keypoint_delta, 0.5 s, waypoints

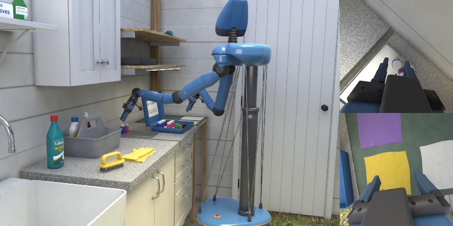R 174 426 3301, -42 90 11, 26 0 96, 94. L -345 427 2703, -46 88 -13, -28 0 96, 44. Base. Camera 538, 0 14 99, 100 -1 0

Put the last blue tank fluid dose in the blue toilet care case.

R500500500 L493536505498500496502500497 B500500500
